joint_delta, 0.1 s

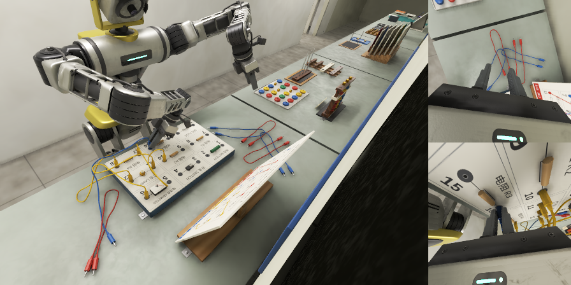R joints 93 -5 -115 109 -74 93 36, 219 -48 858, -16 -55 -82, 96 -27 0, 11. L joints 133 64 -116 127 86 -103 -64, 378 329 1060, 24 41 -88, 86 -50 0, 37. Torso joints 392. Base. Camera 779 -411 1470, -44 60 -67, 74 66 11

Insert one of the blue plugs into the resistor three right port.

R499499500497500501499514 L500500500500500500500500 B500500500
